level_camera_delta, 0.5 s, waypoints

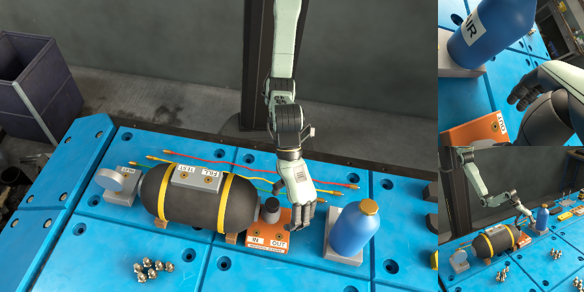R 167 862 429, -23 96 -14, 44 -2 -90, 87, tips 18 -6 146, 27 100 150, 5 100 150, -16 101 146. Base. Camera 1790, -2 80 60, 100 3 0

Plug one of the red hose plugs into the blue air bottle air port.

R481492514505525490483t502517502i500500500m500500500r500500500 B500500500
